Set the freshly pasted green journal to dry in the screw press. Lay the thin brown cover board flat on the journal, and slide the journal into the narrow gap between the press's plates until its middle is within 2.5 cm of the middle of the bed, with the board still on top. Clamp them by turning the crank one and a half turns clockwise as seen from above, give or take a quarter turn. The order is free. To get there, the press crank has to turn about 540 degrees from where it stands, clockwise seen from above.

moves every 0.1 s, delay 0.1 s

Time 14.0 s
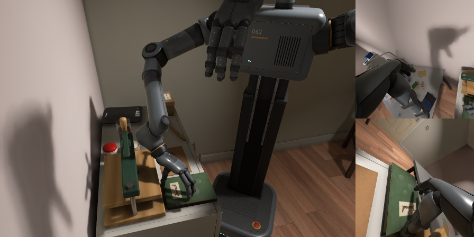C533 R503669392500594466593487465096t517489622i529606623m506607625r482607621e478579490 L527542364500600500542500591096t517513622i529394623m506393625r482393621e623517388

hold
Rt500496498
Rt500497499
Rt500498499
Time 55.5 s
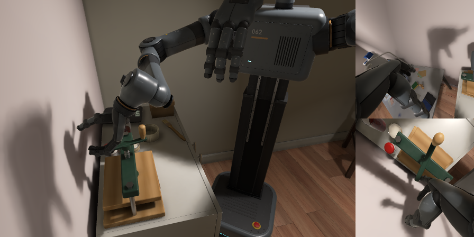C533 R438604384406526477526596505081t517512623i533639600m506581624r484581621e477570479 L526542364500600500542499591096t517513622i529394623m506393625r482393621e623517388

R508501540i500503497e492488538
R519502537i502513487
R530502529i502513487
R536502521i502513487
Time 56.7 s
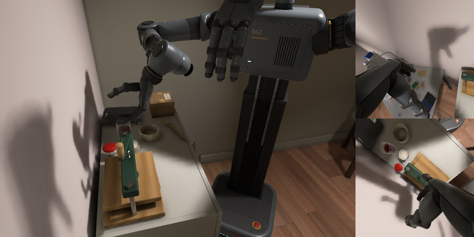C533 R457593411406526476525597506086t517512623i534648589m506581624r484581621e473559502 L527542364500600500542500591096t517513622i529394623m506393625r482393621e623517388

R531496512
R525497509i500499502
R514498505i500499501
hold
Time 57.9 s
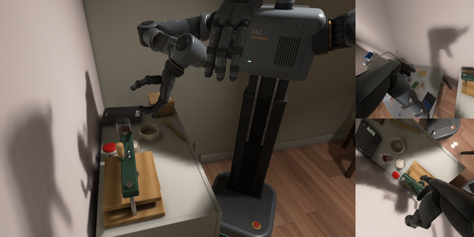C533 R472590417406526477525597506083t517512623i533643596m506581624r484581621e473560502 L527542364500600500542500591096t517513622i529394623m506393625r482393621e623517388

hold
hold
hold
hold
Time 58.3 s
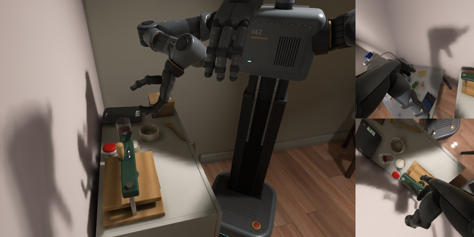C533 R472590417406526477525597506083t517512623i533643596m506581624r484581621e473560502 L527542364500600500542500591096t517513622i529394623m506393625r482393621e623517388

done
